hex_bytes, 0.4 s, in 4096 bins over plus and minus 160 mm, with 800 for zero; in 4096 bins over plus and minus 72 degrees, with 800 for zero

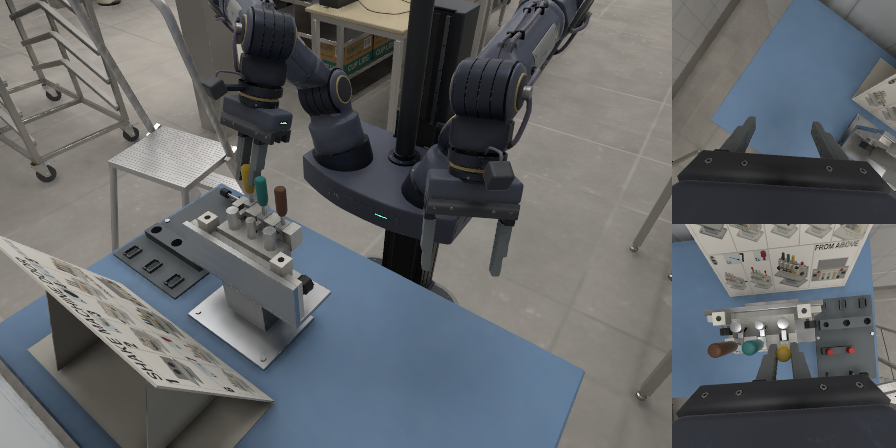R -146 447 636, -21 94 -28, -80 0 60, 18. L 168 444 431, -4 94 -34, -99 0 12, 80. Base. Camera 710, 0 66 75, 100 0 0

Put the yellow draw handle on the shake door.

8687F7833800800800FFF800800800800800800462800800800
